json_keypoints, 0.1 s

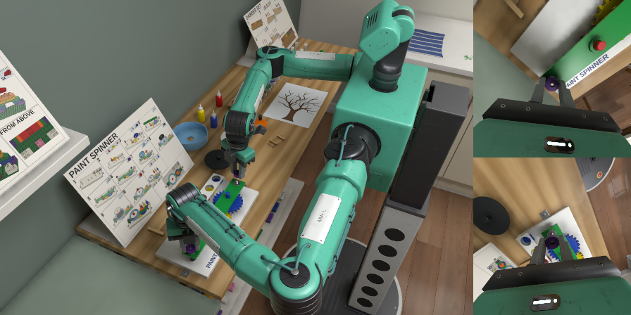R 413 211 110, 0 0 -100, -93 35 0, 27. L 416 519 80, 1 0 -100, -80 -59 0, 28. Base. Camera 0 1052 1050, 33 -66 -68, -90 -44 0
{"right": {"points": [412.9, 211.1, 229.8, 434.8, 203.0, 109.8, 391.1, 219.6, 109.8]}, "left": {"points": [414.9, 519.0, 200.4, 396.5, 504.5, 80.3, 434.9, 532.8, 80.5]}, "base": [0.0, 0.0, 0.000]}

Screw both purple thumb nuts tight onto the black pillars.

{"right": {"points": [412.7, 211.5, 229.7, 422.0, 208.1, 109.7, 403.3, 215.2, 109.7]}, "left": {"points": [414.2, 518.9, 197.4, 406.5, 512.8, 77.4, 422.6, 524.6, 77.4]}, "base": [-0.1, 0.0, 0.000]}
